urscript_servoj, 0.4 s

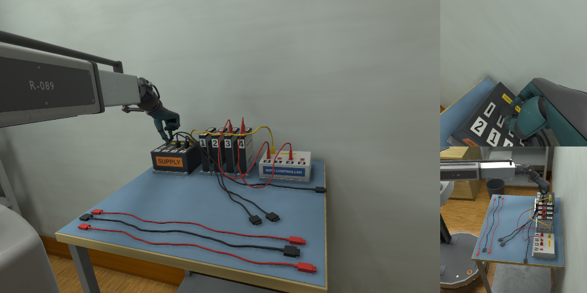R joints -17 83 209 -22 -47 25, 825 198 122, 5 -10 -99, 100 0 5, 1, tips 15 32 122, 17 65 123, 7 32 73, -8 29 65, -18 31 57. Torso joints 700. Base. Camera 1 -329 386, 88 35 -31, 34 -94 -9
servoj([-0.3010, 1.4499, 0.209, -0.3773, -0.8266, 0.4409])
rq_move(252)
set_thumb([0.015, 0.032, 0.122])
set_index([0.017, 0.065, 0.123])
set_middle([0.007, 0.032, 0.073])
set_ring([-0.008, 0.029, 0.065])
set_little([-0.018, 0.031, 0.057])
set_torso([0.700])
set_base([0.000, 0.000, 0.0000])

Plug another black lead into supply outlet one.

servoj([-0.3462, 1.4605, 0.227, -0.5428, -0.9691, 0.4640])
rq_move(255)
set_thumb([0.018, 0.054, 0.114])
set_index([0.019, 0.043, 0.117])
set_middle([0.007, 0.032, 0.070])
set_ring([-0.008, 0.029, 0.063])
set_little([-0.017, 0.031, 0.057])
set_base([0.000, 0.000, -0.0004])
